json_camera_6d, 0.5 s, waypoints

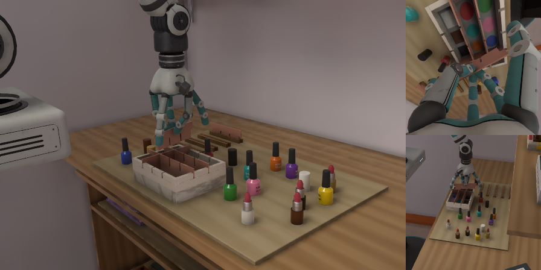R -69 -17 992, 1 95 32, -82 -18 54, 2, tips 0 -8 146, 90 -29 145, 6 8 147, -6 7 148, -89 -29 145. Base. Camera 1270, -5 -95 -30
{"arm": {"position": [-0.069, -0.017, 0.992], "rotation": [-0.569, 0.272, -0.776, -0.822, -0.177, 0.541], "gripper": 0.002, "thumb": [0.000, -0.008, 0.146], "index": [0.090, -0.029, 0.145], "middle": [0.006, 0.008, 0.147], "ring": [-0.006, 0.007, 0.148], "little": [-0.089, -0.029, 0.145]}, "base": [0.000, 0.000, 0.000]}

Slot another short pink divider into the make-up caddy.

{"arm": {"position": [-0.064, 0.002, 0.956], "rotation": [-0.780, 0.223, -0.585, -0.626, -0.241, 0.742], "gripper": 0.000, "thumb": [0.000, -0.003, 0.143], "index": [0.089, -0.029, 0.145], "middle": [0.001, 0.002, 0.143], "ring": [-0.001, 0.001, 0.144], "little": [-0.090, -0.029, 0.145]}, "base": [0.000, 0.000, 0.000]}
